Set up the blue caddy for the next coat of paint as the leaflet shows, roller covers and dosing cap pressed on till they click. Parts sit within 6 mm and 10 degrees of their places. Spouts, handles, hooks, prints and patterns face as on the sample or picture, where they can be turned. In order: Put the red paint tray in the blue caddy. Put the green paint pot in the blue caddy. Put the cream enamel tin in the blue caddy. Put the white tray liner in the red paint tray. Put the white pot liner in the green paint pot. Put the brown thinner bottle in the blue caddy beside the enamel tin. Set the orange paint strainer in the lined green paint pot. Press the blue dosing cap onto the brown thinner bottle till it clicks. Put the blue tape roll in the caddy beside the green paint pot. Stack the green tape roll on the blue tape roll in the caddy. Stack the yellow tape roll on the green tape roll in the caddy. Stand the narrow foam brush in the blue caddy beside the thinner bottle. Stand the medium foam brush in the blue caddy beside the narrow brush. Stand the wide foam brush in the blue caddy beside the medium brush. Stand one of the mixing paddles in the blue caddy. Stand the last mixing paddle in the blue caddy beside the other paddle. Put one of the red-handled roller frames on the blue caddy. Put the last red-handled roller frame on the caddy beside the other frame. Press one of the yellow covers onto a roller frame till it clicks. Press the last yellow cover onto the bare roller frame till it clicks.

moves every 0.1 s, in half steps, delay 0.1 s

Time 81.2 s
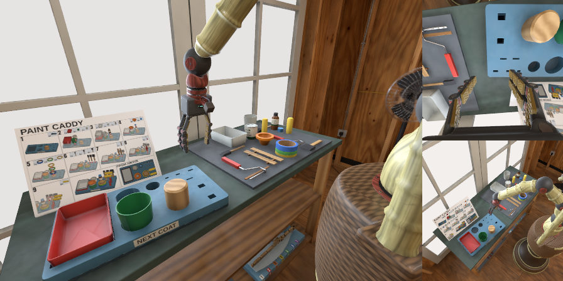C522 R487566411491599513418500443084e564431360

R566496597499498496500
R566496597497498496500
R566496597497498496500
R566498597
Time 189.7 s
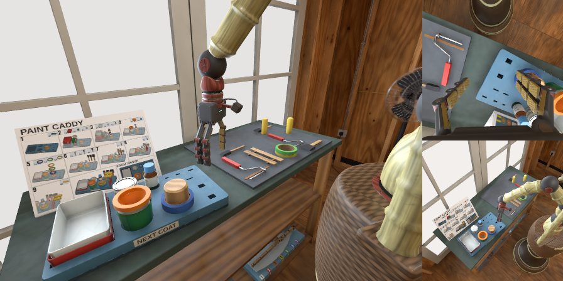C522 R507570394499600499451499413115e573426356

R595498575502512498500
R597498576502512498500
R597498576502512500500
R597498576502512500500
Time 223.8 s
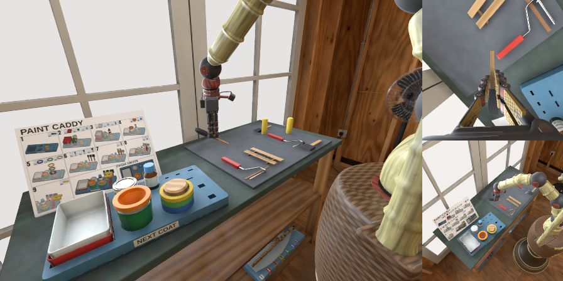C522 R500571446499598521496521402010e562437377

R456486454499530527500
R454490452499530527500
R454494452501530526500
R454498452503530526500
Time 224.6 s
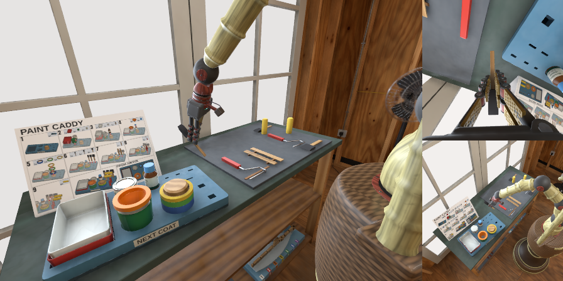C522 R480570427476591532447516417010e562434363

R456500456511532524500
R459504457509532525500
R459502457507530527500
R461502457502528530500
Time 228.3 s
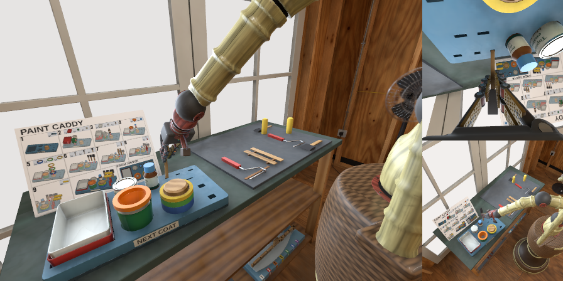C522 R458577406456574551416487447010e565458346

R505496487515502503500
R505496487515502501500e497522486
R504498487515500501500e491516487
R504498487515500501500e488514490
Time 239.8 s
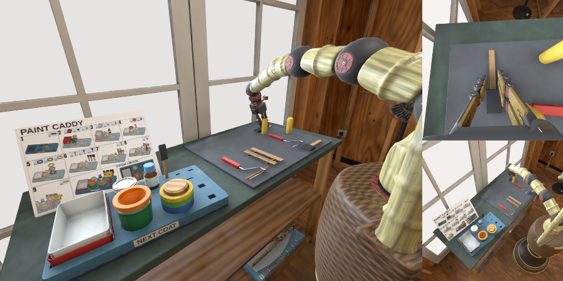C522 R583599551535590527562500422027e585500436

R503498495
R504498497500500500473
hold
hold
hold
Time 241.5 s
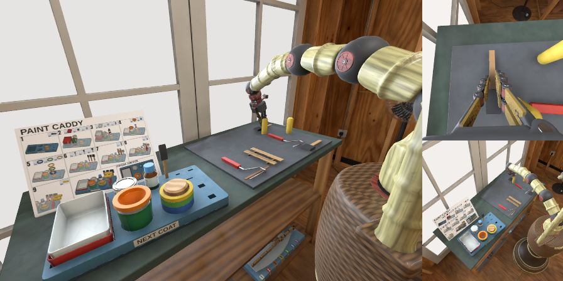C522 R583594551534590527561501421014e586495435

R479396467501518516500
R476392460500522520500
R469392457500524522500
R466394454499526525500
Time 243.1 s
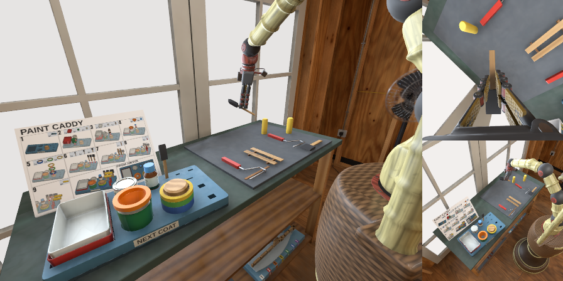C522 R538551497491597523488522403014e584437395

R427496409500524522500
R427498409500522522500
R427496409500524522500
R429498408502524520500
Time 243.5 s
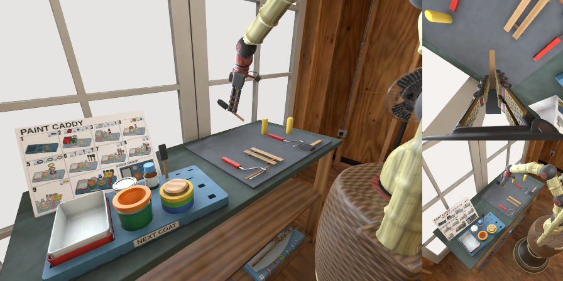C522 R523551479481594527469520407014e582431383

R429498408504526518500
R429502408505526517500
R427506411507528517500
R432510414509528516500e471496457
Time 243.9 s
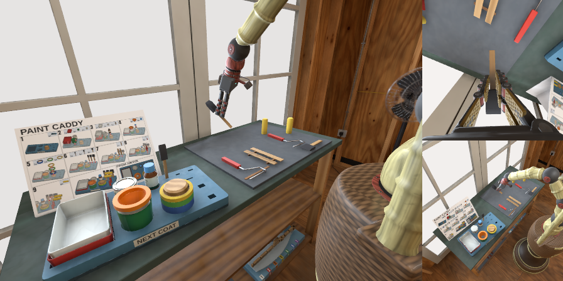C522 R508552461476591535451520415014e579427371

R437514421511528514500e470504463
R443516428509526516500
R445520429509524516500
R442522426510524520500
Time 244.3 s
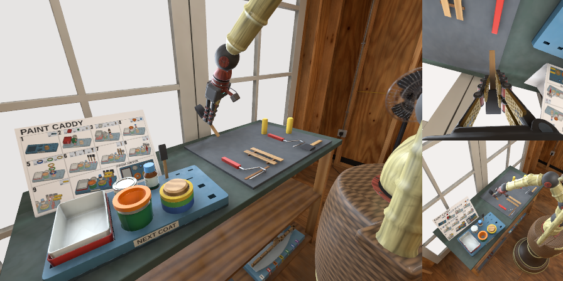C522 R497556448475586545436520426014e576428365

R439530418509524525500
R436536415504522530500
R434538415498518533500
R434540417493514534500
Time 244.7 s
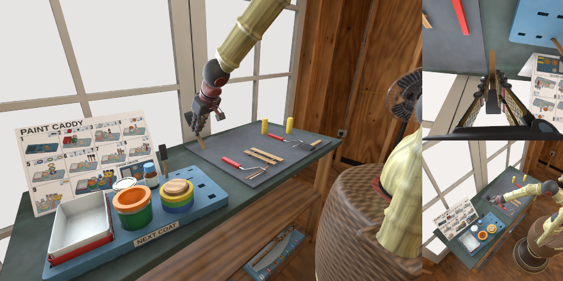C522 R482563430468578554421510439014e574441353

R437540419490510533500
R443534428489508529500
R453526440491508524500
R467516458493506518500
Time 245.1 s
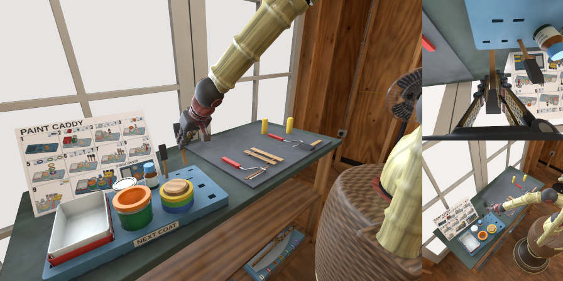C522 R470571416457574552417491445014e574453347

R482510473496504511500
R491504485
R498500492500502502500
R499496496
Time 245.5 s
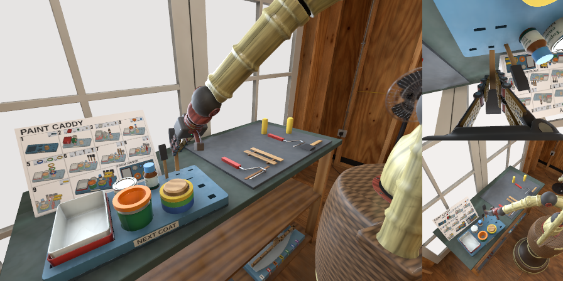C522 R467573412455573552417486447014e574457346

hold
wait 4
R504496501
hold
hold
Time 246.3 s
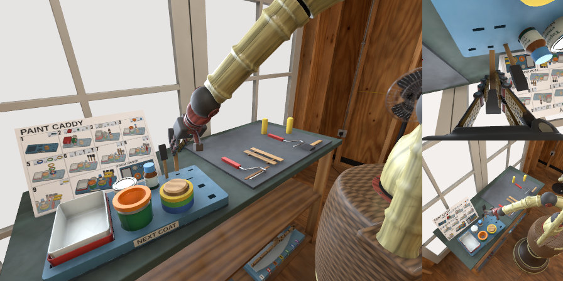C522 R467573412455573552416487447014e574457346

hold
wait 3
R504498497498500500500
R504504497498500498500
R503508495497498496500
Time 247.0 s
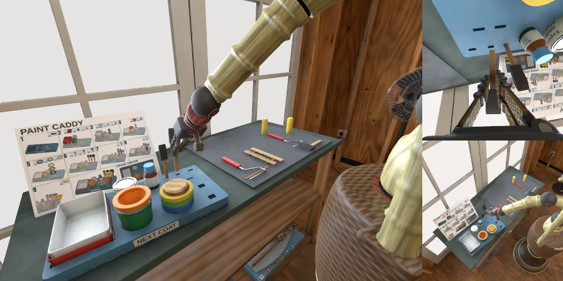C522 R467574412455573552416486447014e574457346

R503508495497498496500
R504504497
R502502500
R500500500
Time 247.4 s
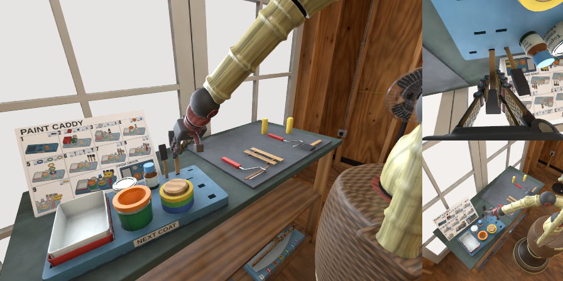C522 R467576412456575550417487446014e573457347

R500500502
R500500502
R503500504
R502500502
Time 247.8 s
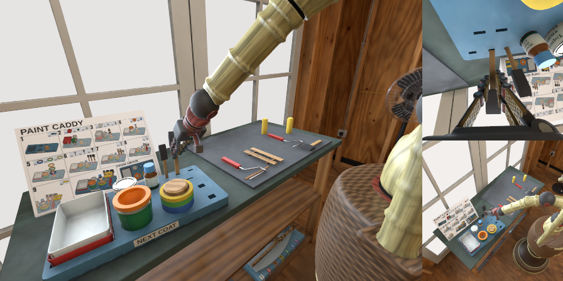C522 R466577413456575550417487446014e572457347

R504500501
R502500502
hold
R504500497506502501500
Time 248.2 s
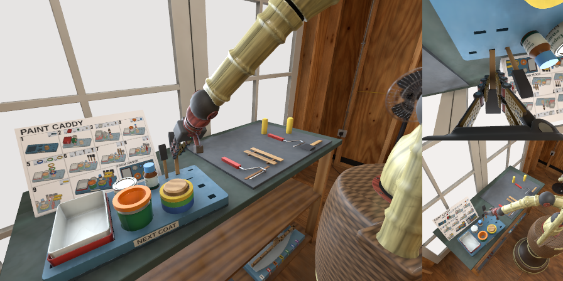C522 R467577413456575550417487446014e572458348

R507498493511502502500
R506496489515502503500e505524485
R505494487515500503500
R505496487515502503500
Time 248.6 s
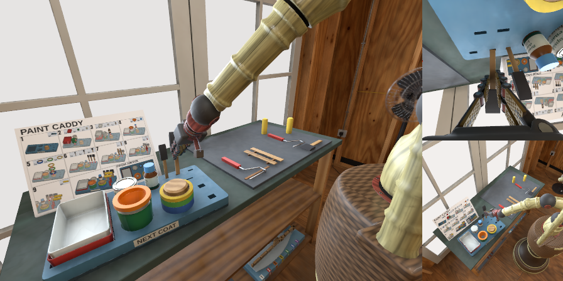C522 R467577412456569557416491446014e574462345

R505498487513502504500e502522487
R505496487513502504500e494512491
R505498487513500504500e490508492
R505498487515500503500e488510492
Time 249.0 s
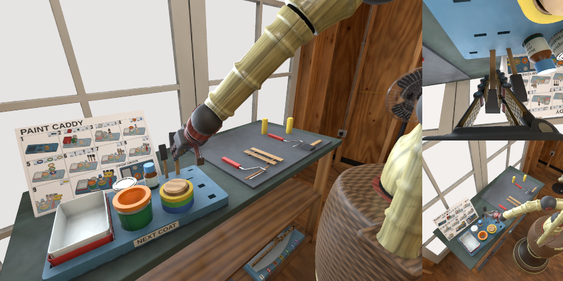C522 R468577410455564563416493447014e575465343

R505498487515500503500e486512493
R504496487515500503500e484512493
R504498487513500504500e484512493
R504502489513500504500e483512495
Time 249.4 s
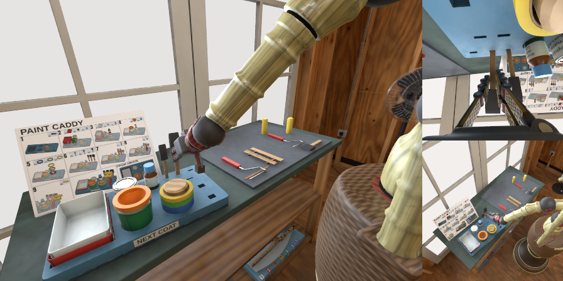C522 R468578407454555569416498446014e573466340

R505502487513500504500e482514493
R505500487513500504500e482514493
R504500489511500504500e483512495
R504504491507500503500
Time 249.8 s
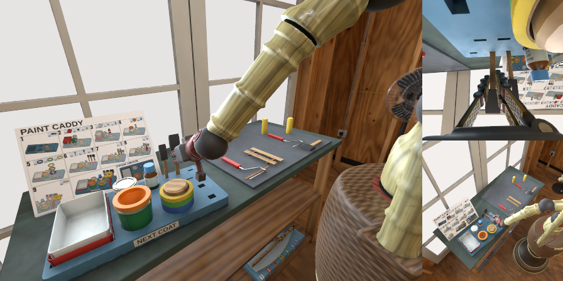C522 R469579405453548574416501446014e571468339

R503508493
R503510495
R502508498500500500500
R502508498
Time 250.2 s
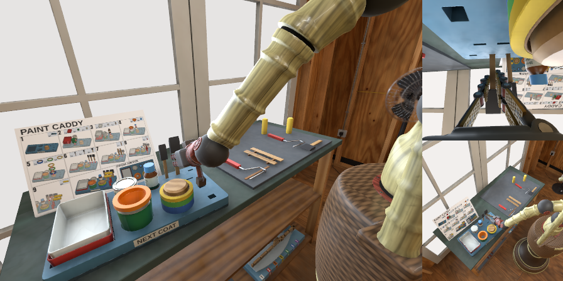C522 R469581404453547575416501446014e569470339

R502508498
R504510497
R504508497
R502506500
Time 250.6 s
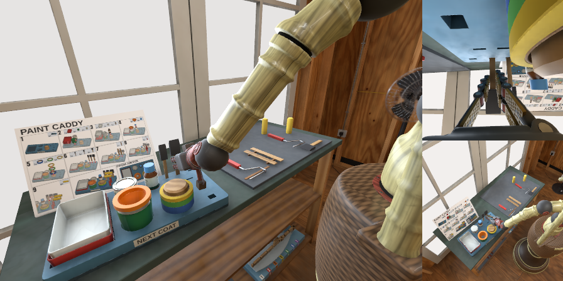C522 R469584404453547575416501446014e568471339

R502504500
R502504500
hold
hold
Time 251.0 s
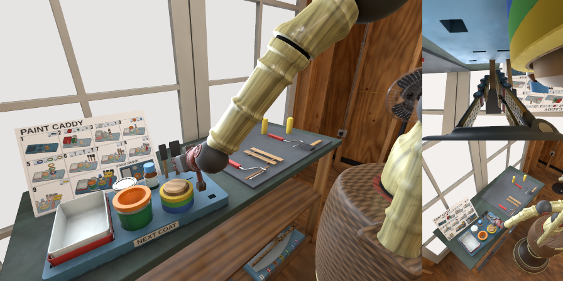C522 R468584404453547575416501446014e567472339

R502496500
hold
hold
hold
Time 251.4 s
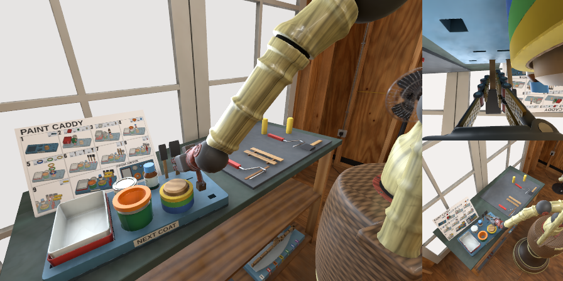C522 R468584404453547575416501446014e567472339

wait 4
R504496497500500500510
hold
hold
R502496500
hold
hold
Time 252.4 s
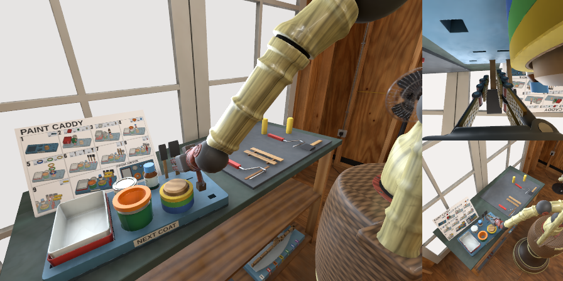C522 R468584404453547575416501446025e568472339

hold
hold
hold
hold
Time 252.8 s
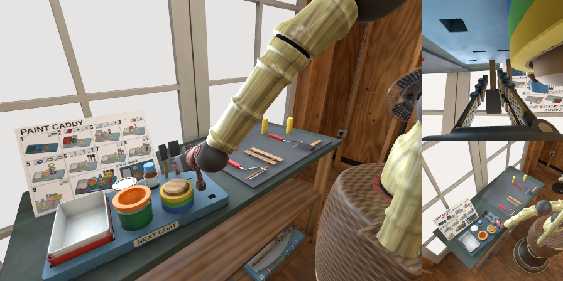C522 R468584404453547575416501446024e568472339

hold
hold
R510492488
R520488476
R533482471500498498500
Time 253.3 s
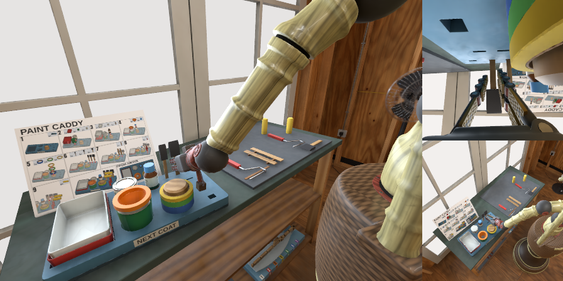C522 R469584404453547575416501446024e568471339

R544480477499494494507
R562486504497490486500
R580496531498484480500
R596502552497480474500
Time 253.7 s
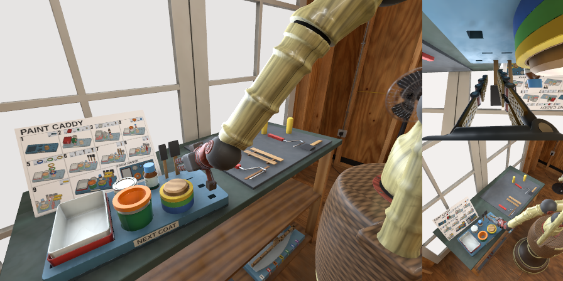C522 R479582401452551572419506442028e578464338

R605504556496480468500
R608502558497482466500
R607504556499484464500
R605506556502488461500
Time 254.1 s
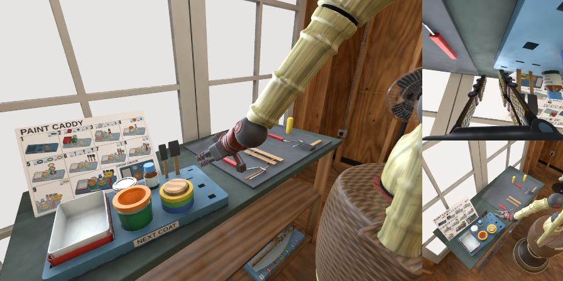C522 R497583410454561564429518432031e588458341

R603504555502492461500
R598504552502494459500
R594504551502494459500
R589504547500494459500
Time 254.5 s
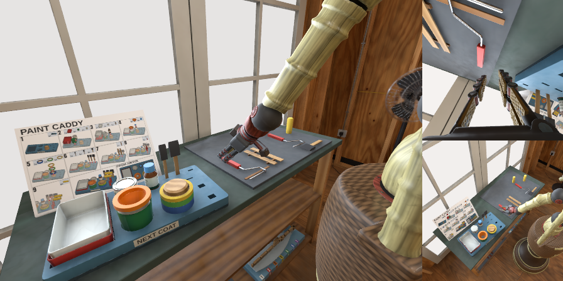C522 R519584422468573561444537426031e590447347

R587504546498494460500
R586504544496494458500
R584504544494492458500
R584504544490490461500
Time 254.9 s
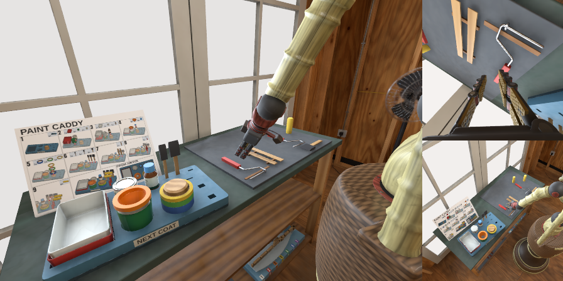C522 R536585431486581557460548422031e585438357

R584504544488488462500
R587504546487486464500
R589504545485484464500
R591504547483482467500
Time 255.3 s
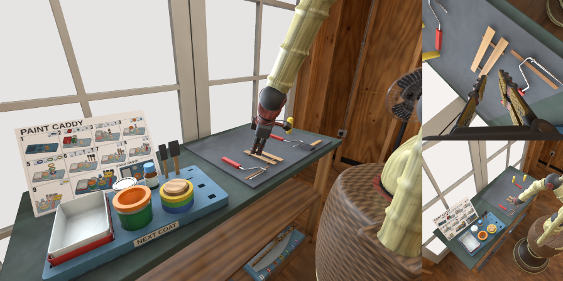C522 R553586439501587549480548414031e582432370

R593506547482480469500
R598506550480478471500
R600506551481476475500
R600504551480474480500
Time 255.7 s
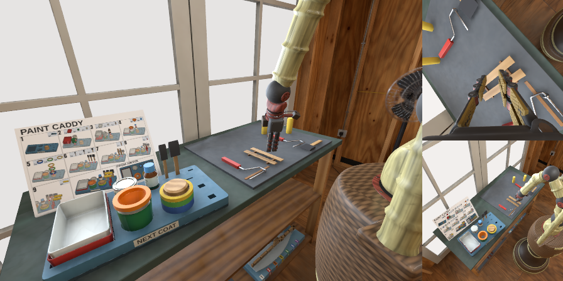C522 R571588449512592537503537407031e586429385

R600504551480474484500
R602502553481474487500
R607504554483472487500
R609502556485470487500
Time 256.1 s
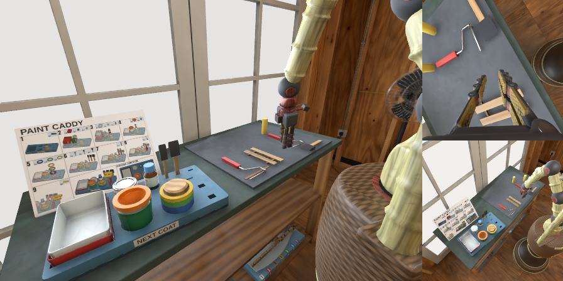C522 R588589458515595528520525405031e593430393

R609502556487470486500
R607502556491472484500
R607502554492472479500
R598502550493474477500
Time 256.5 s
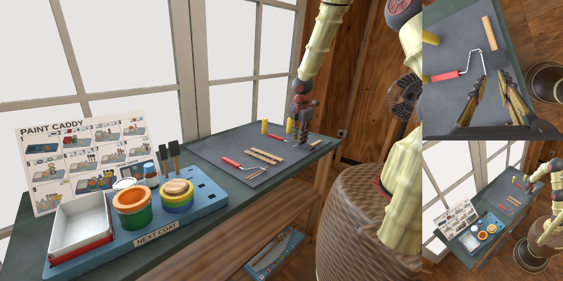C522 R612591470519596521542512410031e607434403

R585500546495478476500
R564500534498484480500
R541496522499490486500
R523496512500494492500
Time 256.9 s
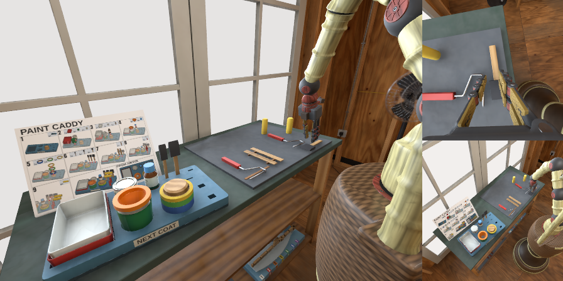C522 R628592479528594520555502417031e611438408

R511494506501496494500
R504496501
hold
hold
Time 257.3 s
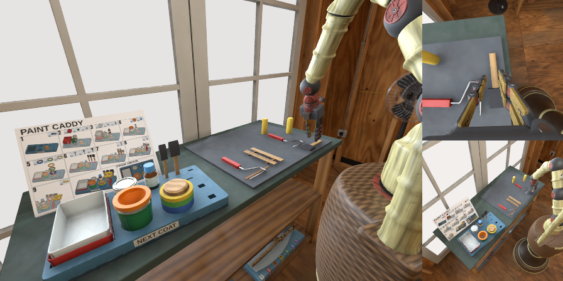C522 R630591480531593521557500418031e611439408

hold
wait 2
R497498496
hold
hold
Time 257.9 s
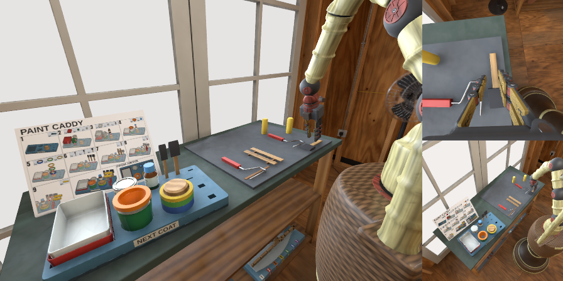C522 R630591480531593521557500418031e611439408

hold
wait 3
R501508494500496500500
R502520491500494500500
R504534487500492500500
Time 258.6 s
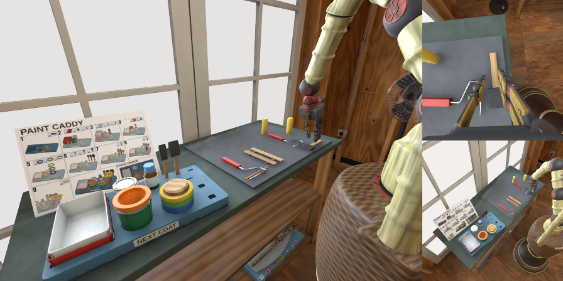C522 R630593480530593522558500419031e611439408

R502538489500494500500
R502532491500496500500
R501518496
R500506498
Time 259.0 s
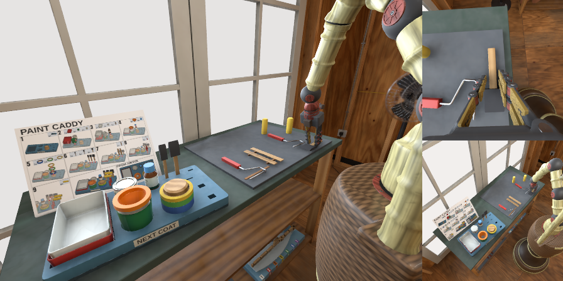C522 R630599478530593522561500421031e612443412

hold
hold
R500502498
R502500498502500502469
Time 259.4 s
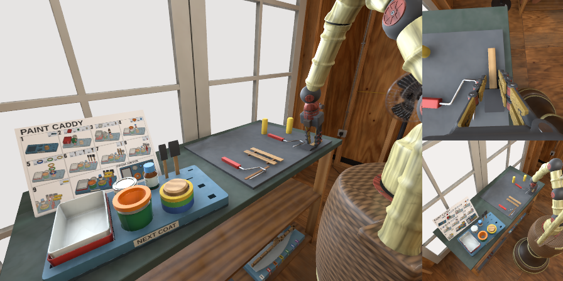C522 R630599478530593522561499421031e611443412

hold
hold
hold
hold
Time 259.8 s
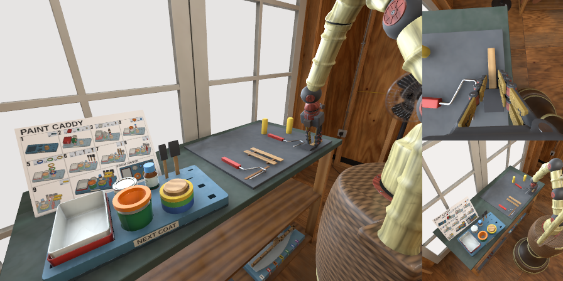C522 R631599478530593522561499421023e612443412

hold
hold
hold
R498498500
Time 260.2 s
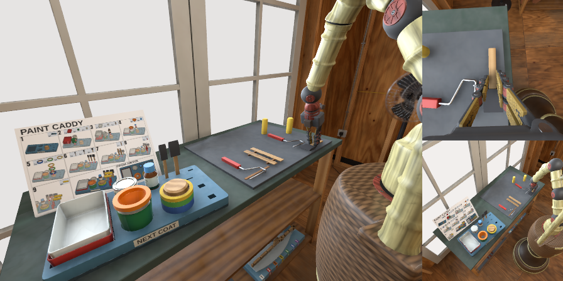C522 R631599478530593523561500421019e612443412

hold
hold
hold
R502484498
R497468496
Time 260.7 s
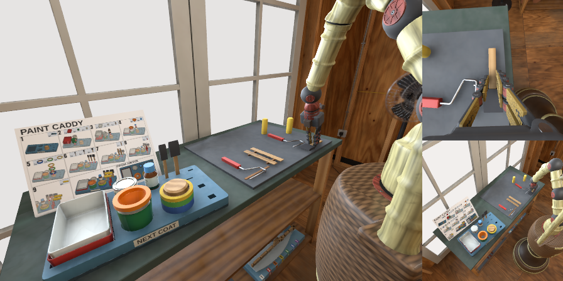C522 R630599478529593523561500421019e612442411

R482454491501506504500
R459452480500512510500
R433454469502520518500
R411456463501526524500
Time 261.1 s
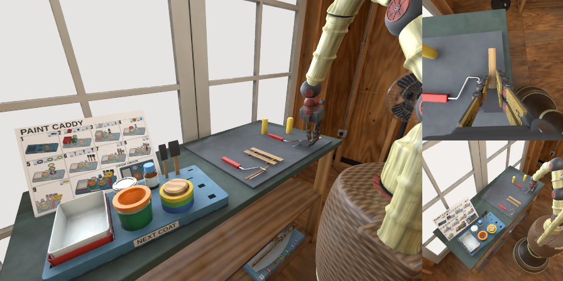C522 R625591476527594522557503418019e609436405

R400456459502528528500
R396456458502530528500
R393458456502530528500
R393460454502532528500
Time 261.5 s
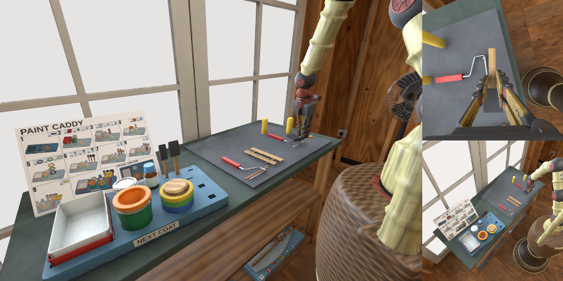C522 R606583469514597520538513408019e604428395

R391464455503532526500
R391470455505534524500
R389474455506534521500
R389480455510534518500
